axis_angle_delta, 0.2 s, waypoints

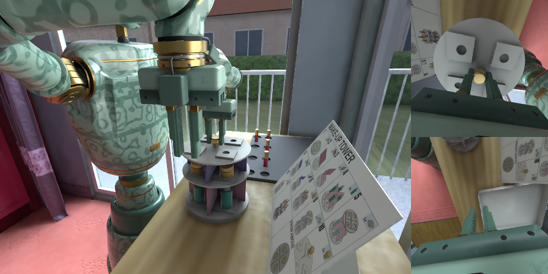R 532 -338 330, -1 0 -100, 97 23 -1, 17. L 443 -54 222, 0 0 -100, -100 -9 0, 27. Base. Camera 704 -593 469, -45 82 -37, 88 47 -4

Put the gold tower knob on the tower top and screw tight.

right position: -0.1 0.0 0.0; rotation: -0.72 -0.49 0.49 0.1
left position: 0.0 0.0 -0.1; rotation: 0.05 0.08 1.00 0.4; gripper: 3.6
base: 0.0 0.0 0.0
